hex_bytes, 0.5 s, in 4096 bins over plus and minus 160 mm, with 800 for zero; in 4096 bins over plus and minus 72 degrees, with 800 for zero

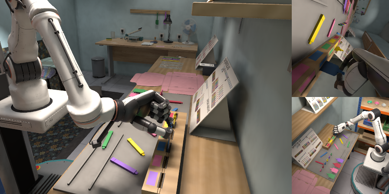R 104 368 560, 92 35 -19, 20 0 98, 3, tips 26 49 154, 26 81 156, 9 64 89, -15 62 79, -32 59 72. Base. Camera 1315, 1 42 91, 100 -3 0

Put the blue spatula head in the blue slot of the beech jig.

8D2804850800800800FFF800800800800800800800800800800800800800800800800800800
